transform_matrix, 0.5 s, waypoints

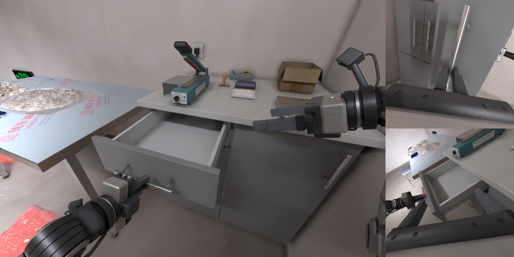R 322 -317 990, 80 41 -43, 40 -91 -11, 110. L 432 -23 792, 65 -64 -40, 29 -28 91, 12. Camera 122 -37 1149, 77 -35 -53, -41 -91 0
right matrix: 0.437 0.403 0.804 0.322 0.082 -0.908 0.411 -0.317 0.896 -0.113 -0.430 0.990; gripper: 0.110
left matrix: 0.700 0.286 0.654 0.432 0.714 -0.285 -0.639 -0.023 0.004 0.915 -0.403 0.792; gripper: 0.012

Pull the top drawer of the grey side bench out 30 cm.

right matrix: 0.437 0.403 0.804 0.322 0.083 -0.908 0.410 -0.317 0.896 -0.113 -0.430 0.991
left matrix: 0.706 0.283 0.649 0.430 0.708 -0.287 -0.645 -0.023 0.004 0.915 -0.403 0.791; gripper: 0.035
